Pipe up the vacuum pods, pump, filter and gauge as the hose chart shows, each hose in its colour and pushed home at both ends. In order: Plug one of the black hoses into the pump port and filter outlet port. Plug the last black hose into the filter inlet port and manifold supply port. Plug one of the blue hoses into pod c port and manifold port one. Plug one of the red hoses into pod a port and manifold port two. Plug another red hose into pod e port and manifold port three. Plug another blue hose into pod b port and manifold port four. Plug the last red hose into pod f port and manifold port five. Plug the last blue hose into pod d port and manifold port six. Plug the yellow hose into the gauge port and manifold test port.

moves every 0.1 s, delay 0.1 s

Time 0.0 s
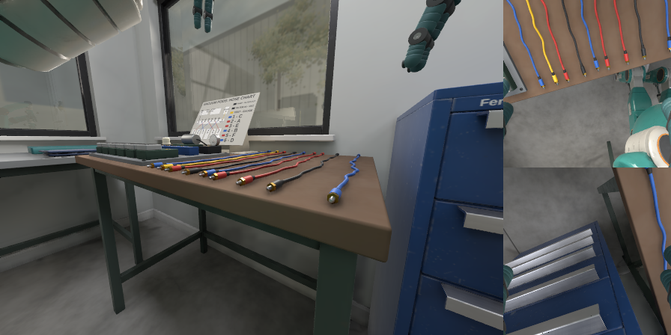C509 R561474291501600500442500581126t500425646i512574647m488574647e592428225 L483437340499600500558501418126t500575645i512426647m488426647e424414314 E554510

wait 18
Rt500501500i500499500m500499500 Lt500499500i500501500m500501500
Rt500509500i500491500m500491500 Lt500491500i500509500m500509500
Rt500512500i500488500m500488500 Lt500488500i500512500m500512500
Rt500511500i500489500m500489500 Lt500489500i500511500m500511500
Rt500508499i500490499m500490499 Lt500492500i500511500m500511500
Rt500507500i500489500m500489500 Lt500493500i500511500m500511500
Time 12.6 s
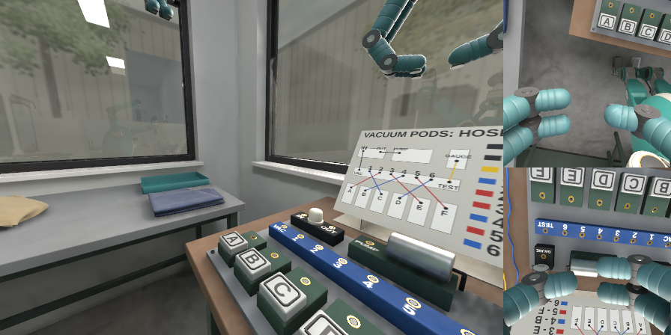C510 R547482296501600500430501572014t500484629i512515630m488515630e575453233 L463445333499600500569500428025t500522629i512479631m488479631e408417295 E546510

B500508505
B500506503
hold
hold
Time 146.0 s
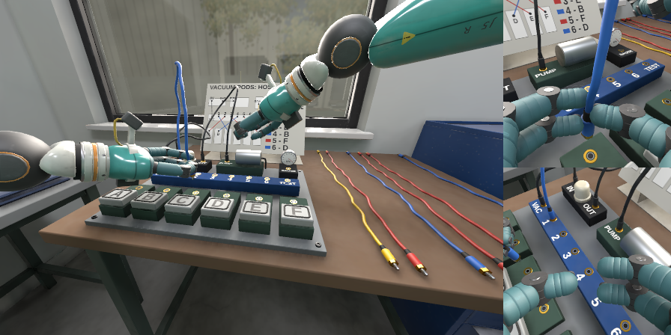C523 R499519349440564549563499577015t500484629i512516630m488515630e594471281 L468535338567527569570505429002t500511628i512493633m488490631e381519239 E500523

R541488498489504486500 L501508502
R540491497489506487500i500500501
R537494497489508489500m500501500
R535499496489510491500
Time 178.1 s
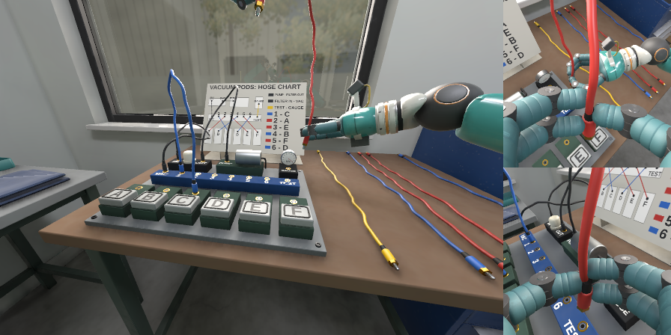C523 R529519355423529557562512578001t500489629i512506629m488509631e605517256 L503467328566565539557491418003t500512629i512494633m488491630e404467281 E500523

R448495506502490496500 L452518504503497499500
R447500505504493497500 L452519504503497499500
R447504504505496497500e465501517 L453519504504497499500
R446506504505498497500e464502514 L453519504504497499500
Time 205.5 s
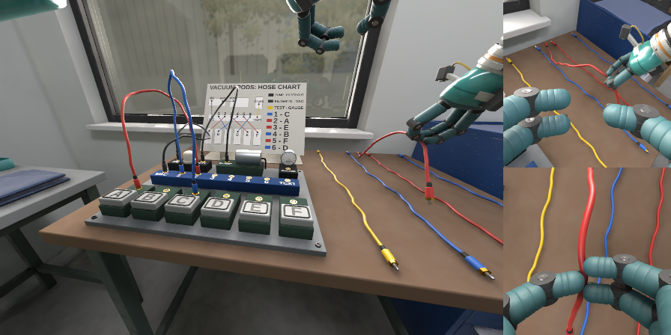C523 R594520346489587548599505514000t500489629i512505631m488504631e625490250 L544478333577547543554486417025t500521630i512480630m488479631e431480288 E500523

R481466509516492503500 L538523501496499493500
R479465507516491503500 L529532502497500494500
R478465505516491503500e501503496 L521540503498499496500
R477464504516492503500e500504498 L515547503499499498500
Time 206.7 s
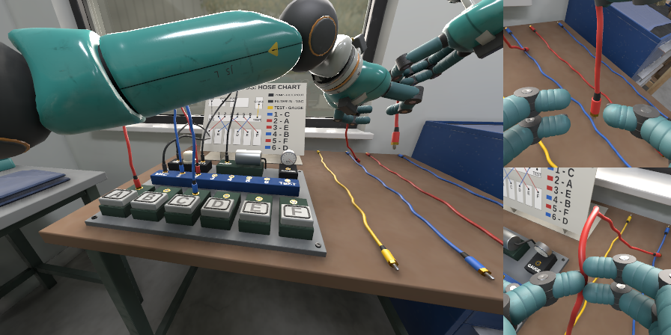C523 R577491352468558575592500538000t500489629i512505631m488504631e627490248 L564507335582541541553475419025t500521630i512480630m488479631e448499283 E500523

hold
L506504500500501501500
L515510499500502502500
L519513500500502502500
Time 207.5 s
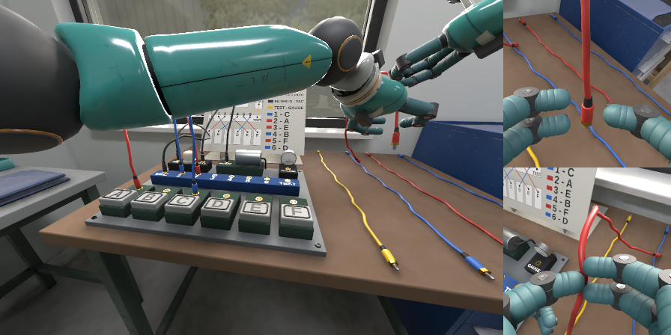C523 R577491352468558575592500538000t500489629i512505631m488504631e627490248 L573513335581544539552477418025t500521630i512480630m488479631e457498282 E500523

L511506505
L507504503
L503501501
hold
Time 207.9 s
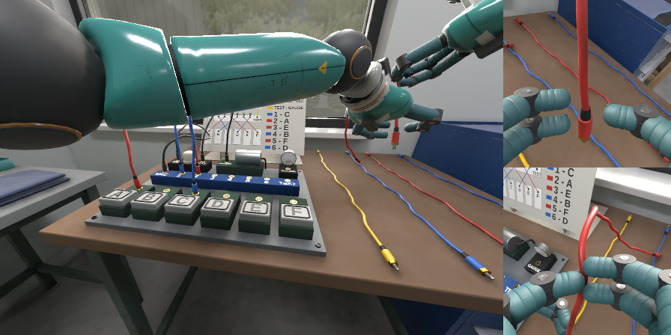C523 R577491352468558575592500538000t500489629i512505631m488504631e627490248 L577516337581544539552477418025t500521630i512480630m488479631e462496281 E500523

hold
hold
hold
L499500501t500496500i500504500m500504500
Lt500495500i500505500m500505500
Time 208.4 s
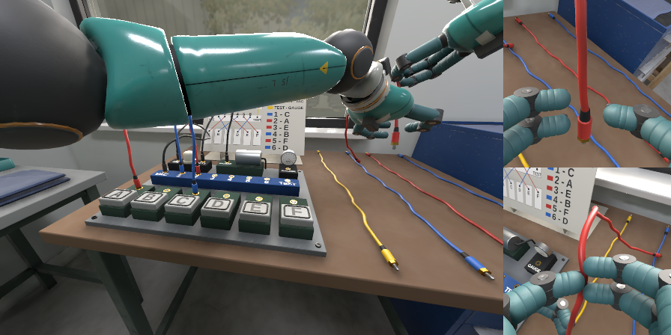C523 R577491352468558575592500538000t500489629i512505631m488504631e627490248 L577515337581544539552477418025t500521630i512480630m488479631e462496281 E500523

L499500500m500505500
Lt500497500i500505500m500505500
Lt500497500i500505500m500505500
Li500505500m500505500
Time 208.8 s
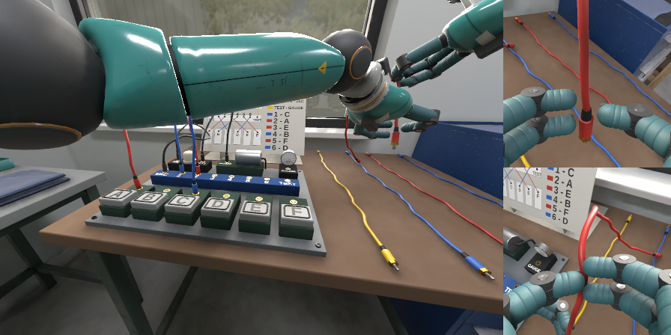C523 R577491352468558575592500538000t500489629i512505631m488504631e627490248 L577515337581544539552477418015t500516630i512485630m488485631e462496281 E500523

Lt500497500i500505500m500505500
Lt500496500i500505500m500505500
Lt500496500i500505500m500505500
Lt500501500i500505500m500501500
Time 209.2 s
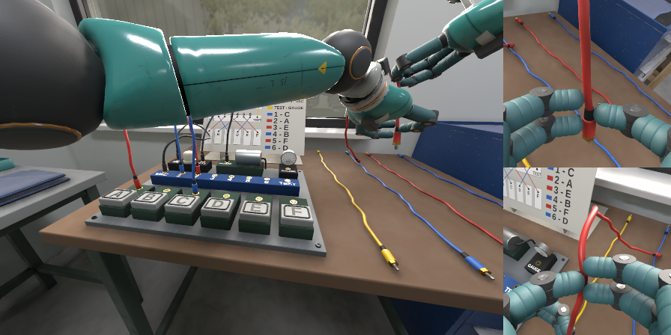C523 R577491352468558575592500538000t500489629i512505631m488504631e627490248 L577515337581544539552477418006t500513630i512490631m488490631e462496281 E500523

Li500506499m500500499
Li500506499
Li500506499
Lt500499499i500506499
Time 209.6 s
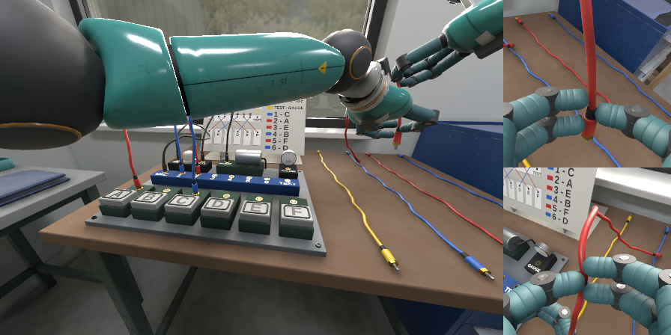C523 R577491352468558575592500538000t500489629i512505631m488504631e627490248 L577515337581544539552477418006t500515631i512494632m488491631e462496281 E500523

Lt500496498i500502498m500502499
Lt500494497i500503497m500503499
hold
hold
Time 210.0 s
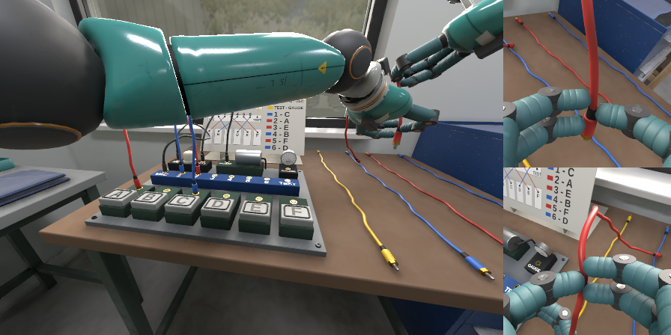C523 R577491352468558575592500538000t500489629i512505631m488504631e627490248 L577515337581544539552477418005t500515630i512494631m488491630e462496281 E500523

hold
hold
hold
L500500499
hold
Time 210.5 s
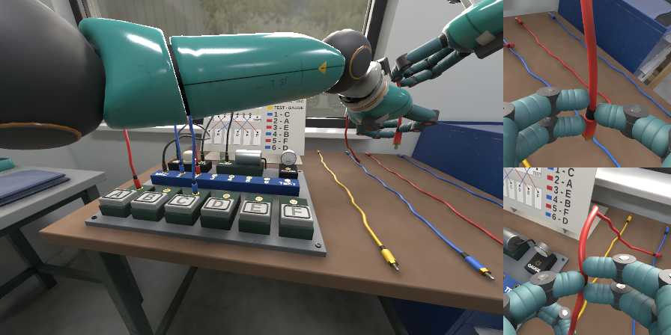C523 R577491352468558575592500538000t500489629i512505631m488504631e627490248 L577515337581544539552477418004t500514630i512494631m488492630e462496281 E500523

hold
hold
Lt500496498i500502498m500501499
Lt500501499i500496499m500496500
Lt500506499i500488499m500490500
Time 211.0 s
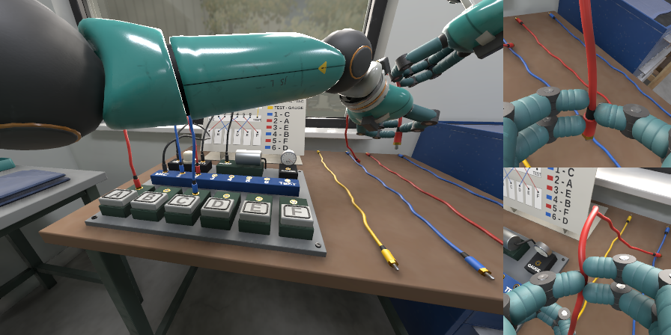C523 R577491352468558575592500538000t500489629i512505631m488504631e627490248 L577515336581544539552477418004t500514630i512494631m488492630e462497281 E500523

Lt500508500i500487499m500489500
Li500489500m500491500
Lt500503500i500494500
hold
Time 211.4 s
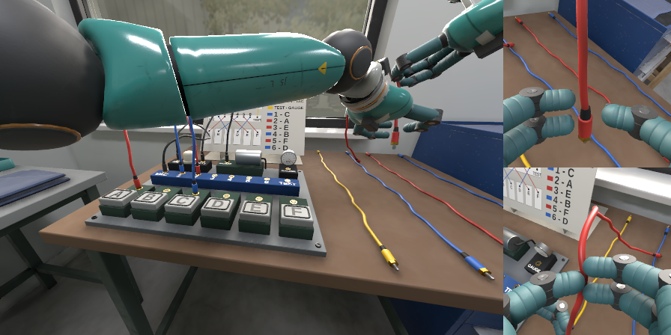C523 R577491352468558575592500538000t500489629i512505631m488504631e627490248 L577515336581544539552477418022t500521630i512482630m488482630e462497281 E500523

hold
hold
hold
hold
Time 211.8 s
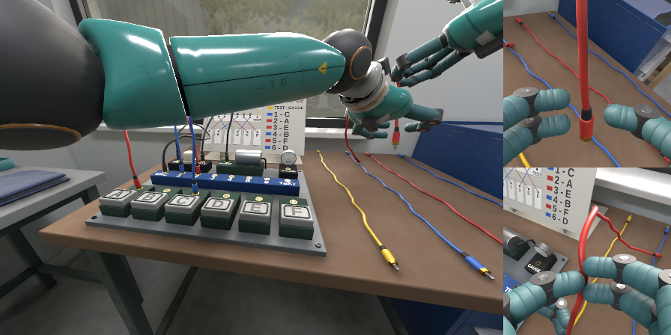C523 R577491352468558575592500538000t500489629i512505631m488504631e627490248 L577515336581544539552477418025t500522629i512479630m488479630e462497281 E500523

hold
L500501501499495501500
L501501502499490502500
L501500501500492502500
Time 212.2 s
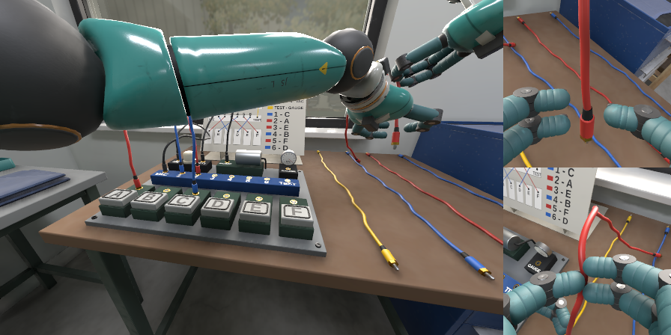C523 R577491352468558575592500538000t500489629i512505631m488504631e627490248 L576516337580545541554477419025t500522629i512479630m488479630e462497281 E500523

hold
hold
hold
Lt500494500i500505500m500505500
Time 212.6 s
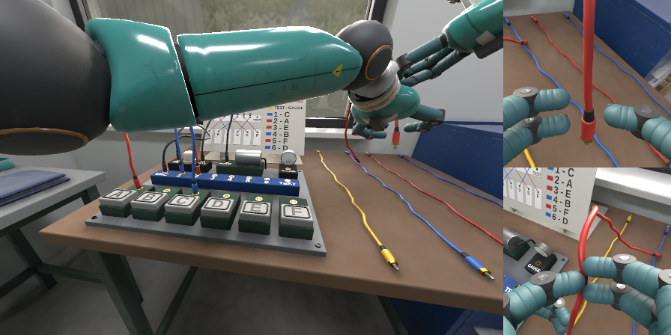C523 R577491352468558575592500538000t500489629i512505631m488504631e627490248 L577516337576546546560478423025t500522629i512479630m488479630e464497280 E500523

hold
hold
Lt500497500i500505500m500505500
Lt500498500i500505500m500505500
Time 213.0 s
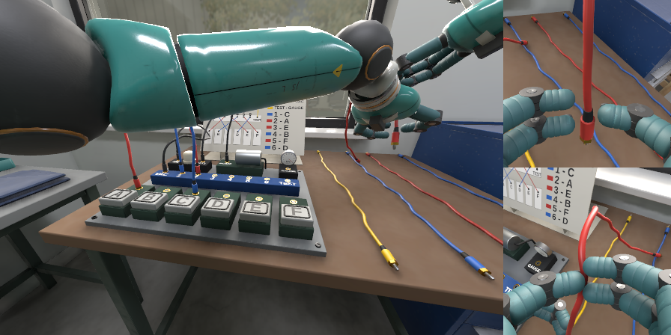C523 R577491352468558575592500538000t500489629i512505631m488504631e627490248 L577516337576546546560478423016t500516629i512483630m488484630e464497280 E500523

Lt500498500i500505500m500505500
Lt500497500i500505500m500505500
Lt500496500i500505500m500505500
Lt500496500i500505500m500505500
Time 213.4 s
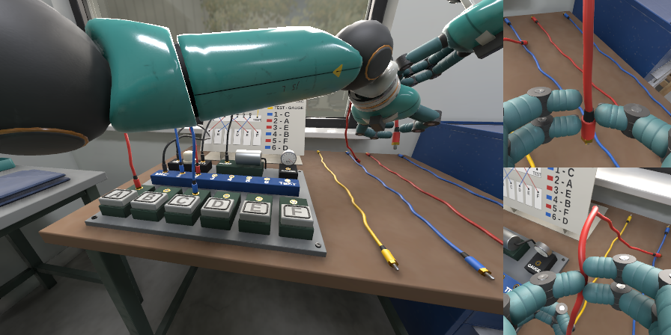C523 R577491352468558575592500538000t500489629i512505631m488504631e627490248 L577516337576546546560478423008t500514630i512489630m488489630e464497280 E500523

Lt500501500i500505500m500499500
Li500506499m500499499
Li500506499
Li500506499
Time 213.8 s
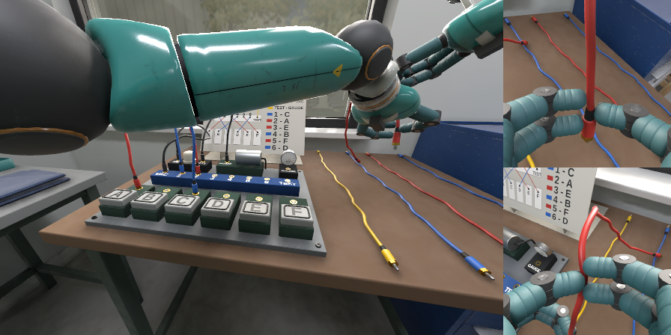C523 R577491352468558575592500538000t500489629i512505631m488504631e627490248 L577516337576546546560478423007t500515631i512492631m488490631e464497280 E500523

Li500506499
Lt500497499i500502499m500501500
Lt500494497i500503497m500503499
hold
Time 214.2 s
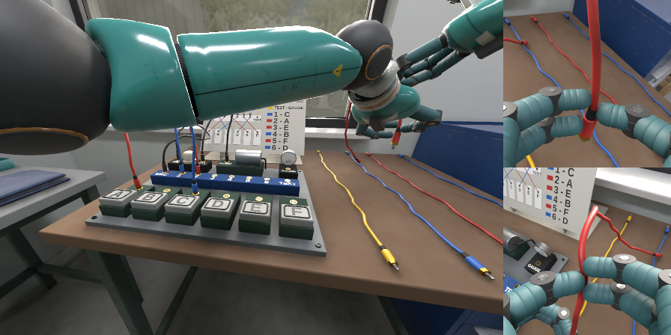C523 R577491352468558575592500538000t500489629i512505631m488504631e627490248 L577516337576546546560478423006t500516631i512495632m488490630e464497280 E500523

hold
Rt500505497i500496497m500496497 Lt500492496i500506497m500504498
Rt500499499i500503498m500504499 Lt500489494i500509495m500507496
Rt500492500i500512499m500514500 Lt500488493i500510494m500508496
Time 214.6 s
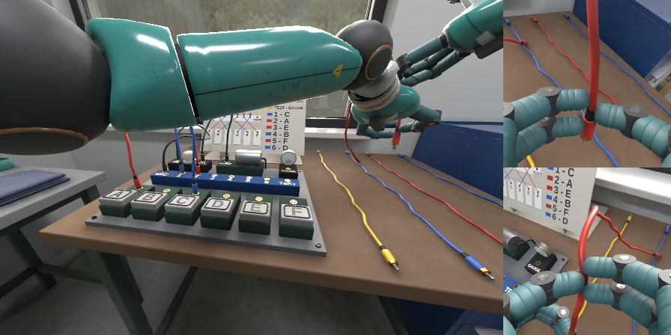C523 R577491352468558575592500538000t500489629i512505632m488504631e627490248 L577516337576546546560478423004t500514630i512494631m488491630e464497280 E500523

Rt500489501i500514499m500516500
Rt500490501i500512501m500514501
Rt500495500m500507500 Lt500489493i500511494m500508496
Ri500503500
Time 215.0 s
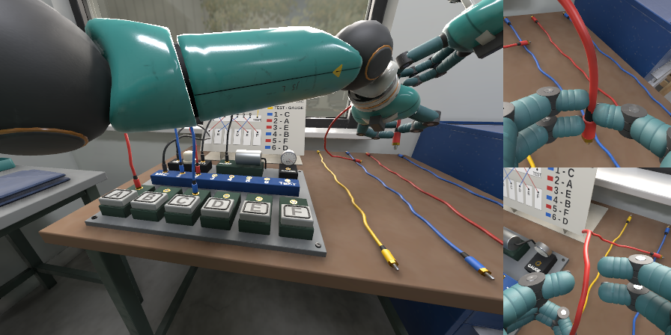C523 R577491352468558575592500538020t500480630i512518630m488518631e627490248 L577516337576546546560478423003t500513630i512494631m488491630e464497280 E500523

hold
hold
hold
hold
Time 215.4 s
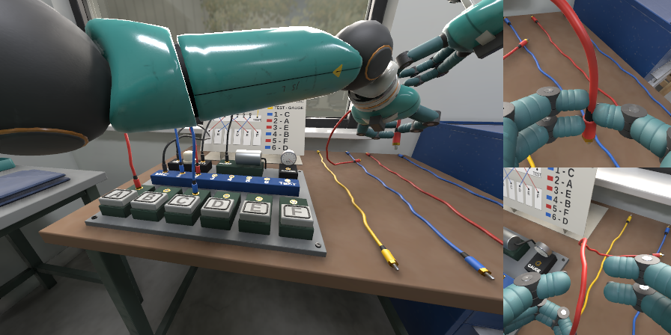C523 R577491352468558575592500538025t500478629i512520631m488521631e627490248 L577516337576546546560478423003t500513630i512494631m488491630e464497280 E500523

hold
R504498493
R511493481501501500500
R518494473502502500500
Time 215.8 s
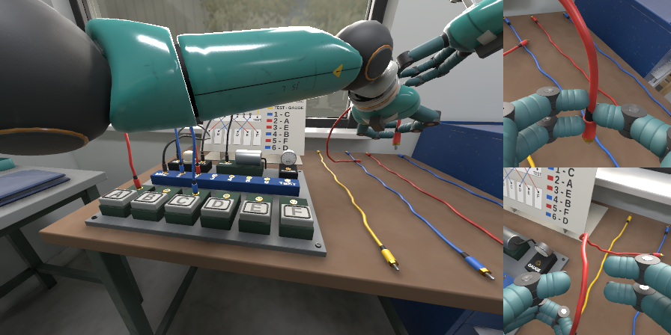C523 R578490350468558575592500538025t500478629i512520631m488521631e627490247 L577516337576546546560478423003t500513630i512494631m488491630e464497280 E500523

R522502473503503500500
R524515476504503500500 L498491497500501501500
R525525480505504500500e511516459 L494474491499502504500e493488507
R526531481506504501500 L490461487498503506500e492479510
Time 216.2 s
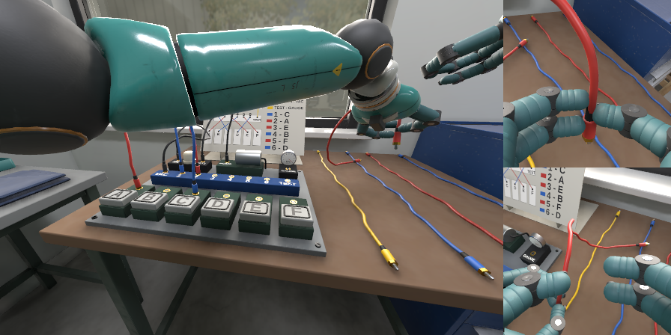C523 R586491340471554579594499535025t500478629i512520631m488521631e635489232 L576514337576546546560478423003t500513630i512494631m488492630e463497281 E500523

R525532479505504501500 L489459486497503506500
R523530475504502501500 L490458486497504506500
R522529471 L490458487497504506500
R521526468501499501500 L489459489497503505500
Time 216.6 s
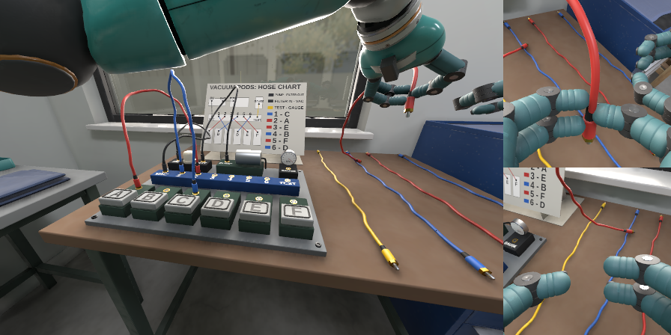C523 R597504330474548584595497530025t500478629i512520631m488521631e637498213 L572497331574554541558480421003t500513630i512494631m488492630e460486285 E500523

R519524464500498501500 L488461489496503505500
R518523462500497501500 L488461491496504505500
R517522462500496502500 L488461492496504504500
R514517471 L487462493495503504500
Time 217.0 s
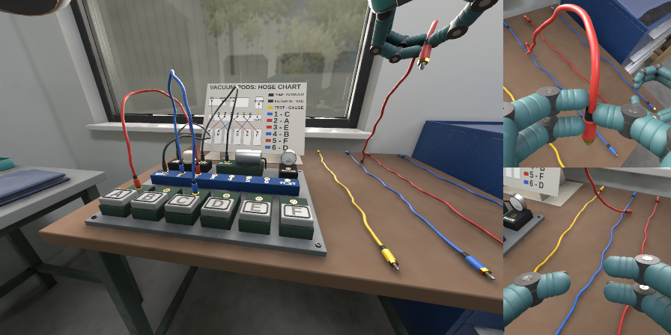C523 R605515315471547584594498533025t500478629i512520631m488521631e636501194 L567480326571562534556481419003t500512629i512494632m488492630e458473287 E500523

R507508486 L488463493495503504500
L489465495496503504500t500489493
L491469496497502503500
L494473497498502502500
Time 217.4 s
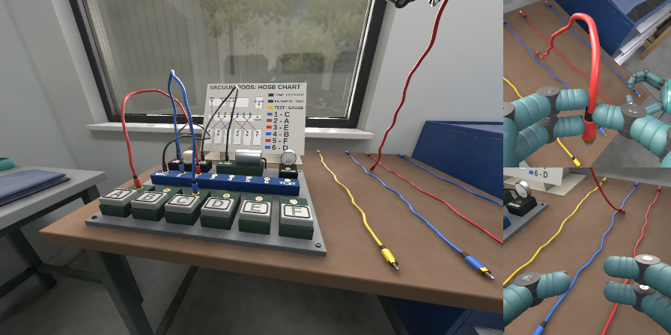C523 R609519307469546583594500535025t500478629i512520631m488521631e634503185 L561465323568568527553479418003t500512629i512494632m488492630e459461287 E500523

L496478498498501501500
L498480499
L499483500
R500500500 L500484500e506492497
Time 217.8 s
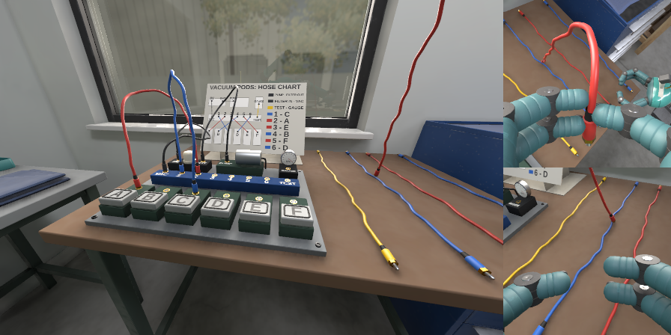C523 R609520308469546583594500535025t500478629i512520631m488521631e634503185 L559455322567570524553478418003t500512629i512494632m488492630e460453285 E500523

L500484500
L500489500
L500493499
hold
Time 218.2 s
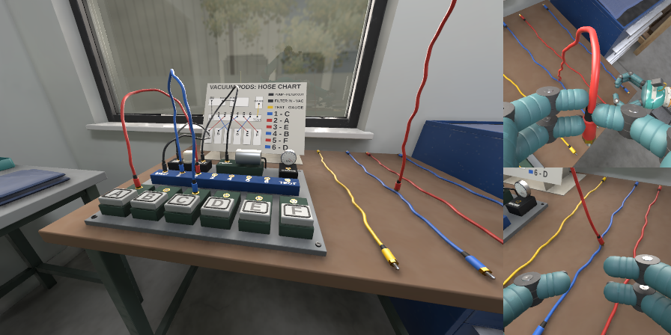C523 R609519308469546583594500535025t500478629i512520631m488521631e634502185 L559448322567570524553478418003t500512629i512494632m488492630e462449284 E500523

hold
hold
hold
hold
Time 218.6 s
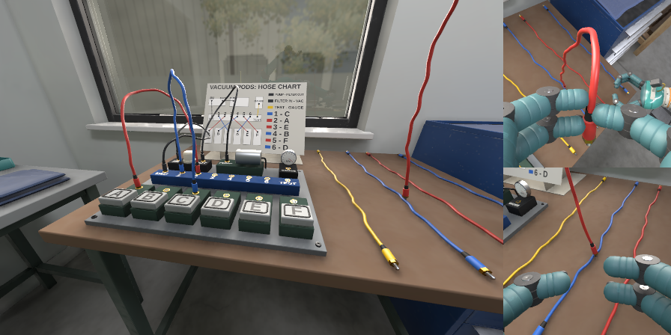C523 R609519307469547583594500535025t500478629i512520631m488521631e634503185 L559448322567570524553478418003t500512629i512494632m488492630e462448284 E500523

hold
hold
R498516511502497496500
R497532523505494493500
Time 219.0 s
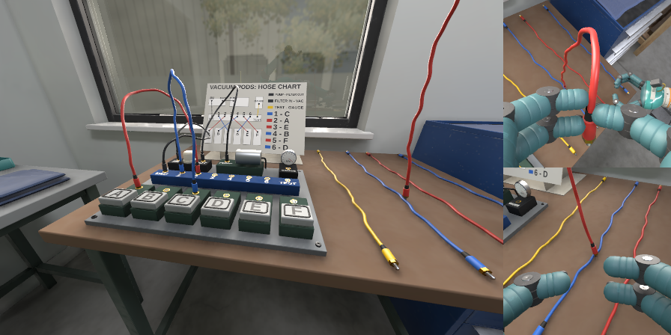C523 R609519307469547583594500535025t500478629i512520631m488521631e634503185 L559448322567570524553478418003t500512629i512494632m488492630e462448284 E500523

R496537528507493493500
R495535527507493493500
R494532527506494493500 L500500500
R493528527504496495500
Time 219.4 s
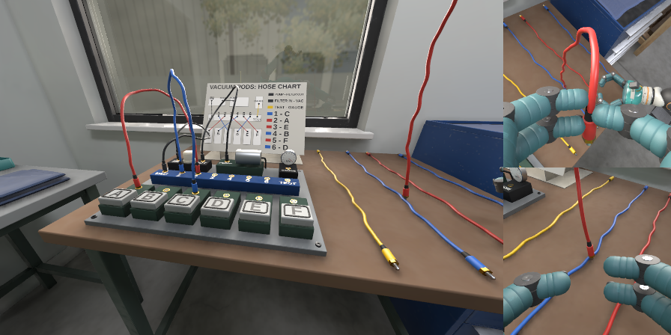C523 R607534318466543584589487543025t500478629i512520631m488521631e631512194 L559448322567570524553478418003t500512629i512493632m488492630e462448284 E500523

R491524528503498497500
R490520526502498498500
R494511516501499498500
R498503505
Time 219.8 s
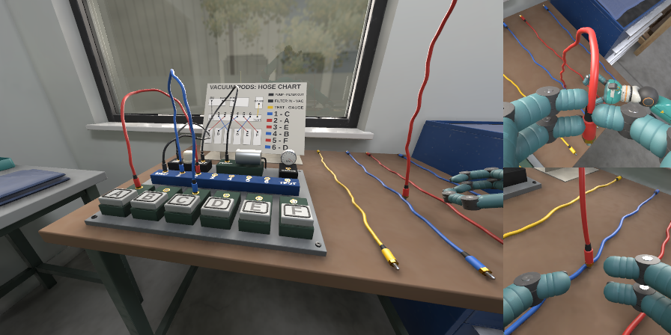C523 R604544330464540584586480547025t500478629i512520631m488521631e626520206 L559448322567570524553478418003t500512629i512493632m488492630e462449284 E500523

hold
hold
hold
hold
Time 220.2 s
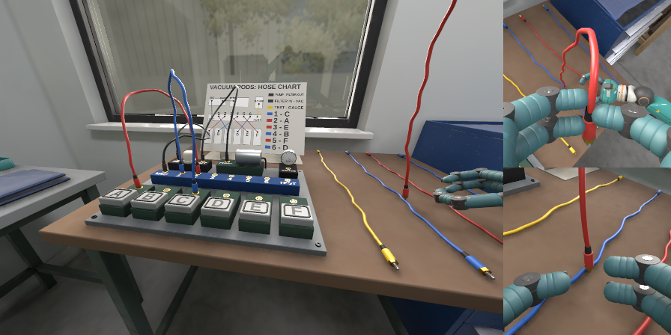C523 R603545332464540584586479547025t500478629i512520631m488521631e626520207 L559448322567570524553478418003t500512629i512493632m488492630e462449284 E500523

R497505510500502500500e494507509
R492509520501503500500
R490510523502502500500
R491510520501502500500
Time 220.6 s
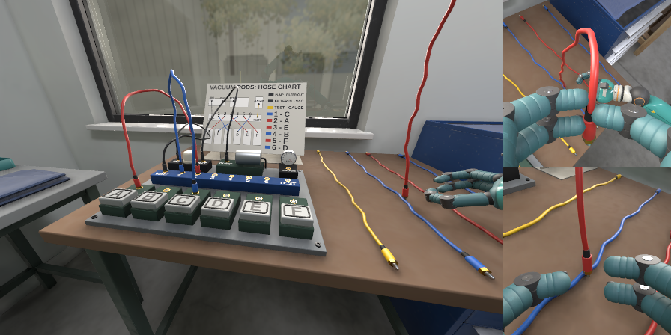C523 R602547336466540585587478545025t500478629i512520631m488521631e624523211 L559448322567570524553478418003t500512629i512493632m488492630e462449284 E500523

R493508517501502500500
R494506515
R495506513
R496505511
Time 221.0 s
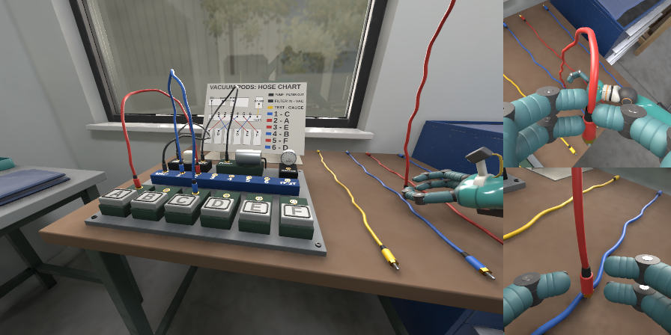C523 R599551344468538587588478542025t500478629i512520631m488521631e620526218 L559448322567570524553478418003t500512629i512493632m488492630e462449284 E500523

R497503506
hold
hold
hold
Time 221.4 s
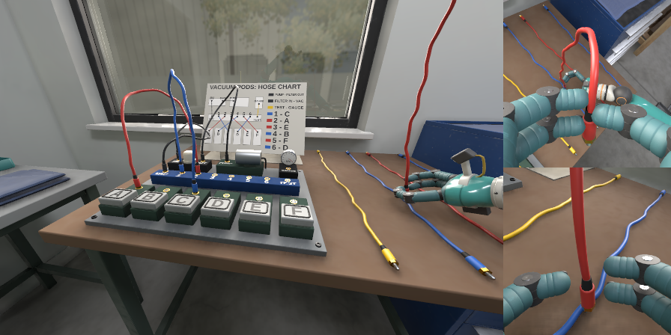C523 R597552347468538587588478542025t500478629i512520631m488521631e618527221 L559448322567570524553478418003t500512629i512493632m488492630e462449284 E500523

Rt500506500i500495500m500495500
hold
Ri500495500m500495500
Rt500503500i500495500m500495500
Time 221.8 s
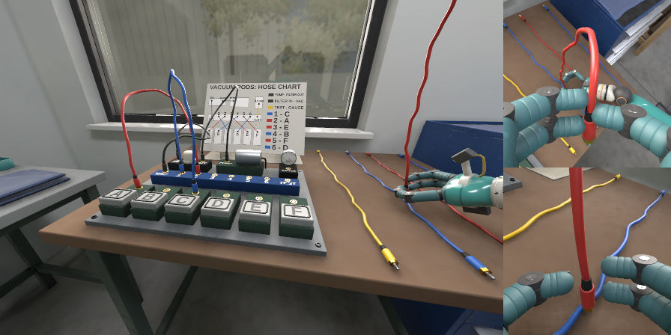C523 R597552347468538587588478542018t500482629i512517631m488518631e618527221 L559448322567570524553478418003t500512629i512493632m488492630e462449284 E500523

Rt500502500i500495500m500495500
Rt500502500i500495500m500495500
Rt500503500i500495500m500495500
Rt500504500i500495500m500495500
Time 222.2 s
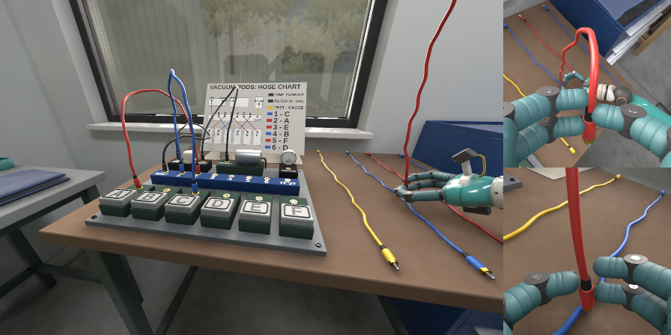C523 R597552347468538587588478542010t500485630i512512631m488512631e618527221 L559448322567570524553478418002t500512629i512494632m488492630e462449284 E500523

Rt500499500i500495500m500500499
Ri500495500m500501499
Rt500502498i500499499m500497498
Rt500505497i500499498m500495498
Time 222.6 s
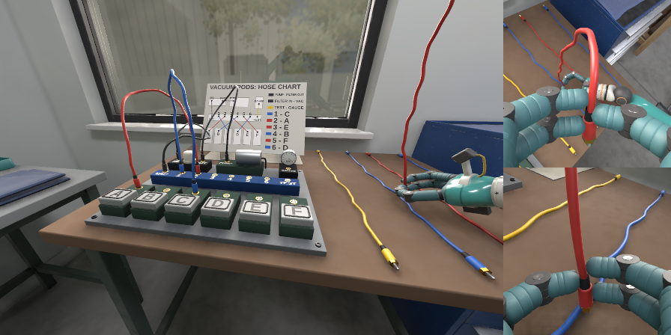C523 R597552347468538587588478542007t500485630i512507631m488511631e618527221 L559448322567570524553478418002t500512629i512494632m488492630e462449284 E500523

Rt500505498m500495499
hold
hold
hold
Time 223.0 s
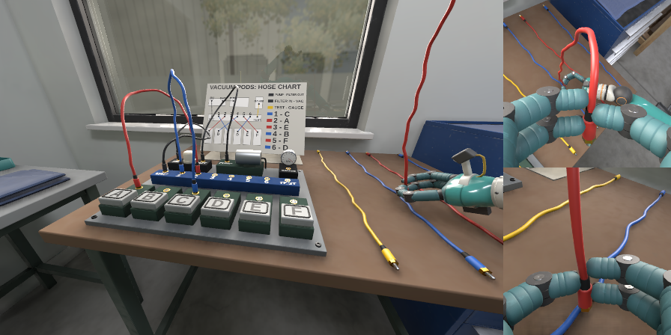C523 R598552347468538587588478542004t500487629i512507630m488510631e618527221 L559448322567570524553478418002t500512629i512494632m488492630e462449284 E500523

R500497500 L497502500501501500500
R499479496t500506497i500496498m500494497 L482513501504502499500
R498460492t500510494i500493496m500492495 L465525502507503498500
R491455492499498500500t500511494i500492496m500491495e512486497 L456531503508504497500
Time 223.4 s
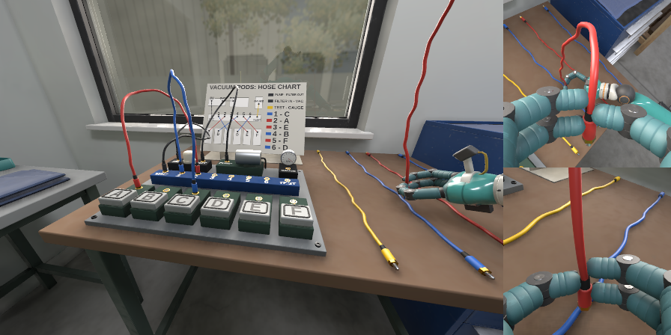C523 R597548346468538587588478542004t500487629i512507630m488509631e619526220 L556450322568569525551480417002t500512629i512494632m488492630e458452286 E500523

R485458495499495500500m500490495e509487503 L455532502508504497500
R477466499498492500500 L457532502507504497500
R469474502498489500500t500510494 L458532501507503498500
R460480505498487500500 L458533501508501498500e454539492
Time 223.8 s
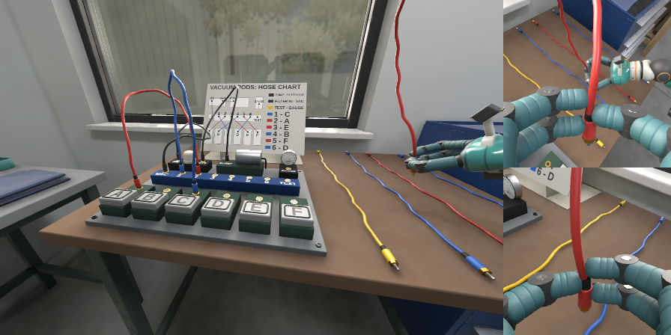C523 R591531343463540584585478548002t500488629i512506630m488509630e624520221 L537463323572562529546488412002t500512629i512494632m488492630e435469289 E500523

R454484508497485501500 L458534501508499497500e455540487
R451487509496483501500 L459536501507496497500e456539482
R450487509497482501500 L460536501507494497500
R451488509497483500500 L462537500506493497500
